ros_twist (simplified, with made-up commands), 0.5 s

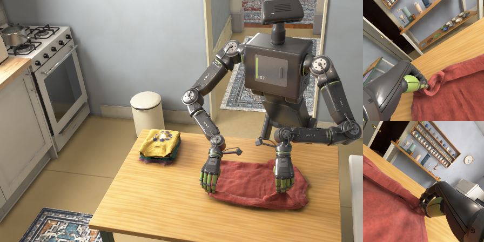R 633 -39 35, 52 14 -84, 81 23 54, 0, tips 18 47 121, 22 59 126, 4 54 124, -12 51 122, -27 54 109. L 548 227 84, 15 3 -99, -89 -42 -14, 0, tips 13 -44 125, 17 -55 126, 1 -51 127, -13 -47 122, -28 -49 109. Base. Camera 1804 674 1352, -67 -48 -56, -53 84 -9

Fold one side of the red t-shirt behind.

right_twist: {linear: {x: -0.011, y: -0.002, z: -0.009}, angular: {x: 0.02, y: -0.07, z: 0.00}}
right_gripper: {position: 0.000}
right_thumb: {thumb_x: 0.000, thumb_y: 0.000, thumb_z: 0.000}
right_index: {index_x: 0.000, index_y: 0.000, index_z: 0.000}
right_middle: {middle_x: 0.000, middle_y: 0.000, middle_z: 0.000}
right_ring: {ring_x: 0.000, ring_y: 0.000, ring_z: 0.000}
right_little: {little_x: 0.000, little_y: 0.000, little_z: 0.000}
left_twist: {linear: {x: -0.069, y: -0.024, z: -0.051}, angular: {x: 0.03, y: -0.32, z: 0.26}}
left_gripper: {position: 0.000}
left_thumb: {thumb_x: 0.000, thumb_y: 0.000, thumb_z: 0.000}
left_index: {index_x: 0.000, index_y: 0.000, index_z: 0.000}
left_middle: {middle_x: 0.000, middle_y: 0.000, middle_z: 0.000}
left_ring: {ring_x: 0.000, ring_y: 0.000, ring_z: 0.000}
left_little: {little_x: 0.000, little_y: 0.000, little_z: 0.000}
cmd_vel: {linear: {x: 0.000, y: 0.000}, angular: {z: 0.000}}
